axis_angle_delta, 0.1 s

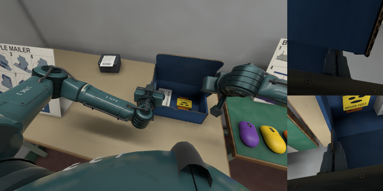R 517 -135 156, 64 3 -77, -6 100 -1, 2. L 525 95 120, 98 3 -18, -3 100 0, 2. Base. Head 16 48. Camera 104 22 515, 64 18 -74, 28 -96 0

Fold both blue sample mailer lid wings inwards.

right position: -0.4 0.1 -0.7; rotation: -0.32 -0.50 0.81 1.6; gripper: 0.0
left position: -0.1 0.0 -0.6; rotation: 0.72 -0.47 -0.51 1.3; gripper: 0.0
base: 0.0 0.0 0.0
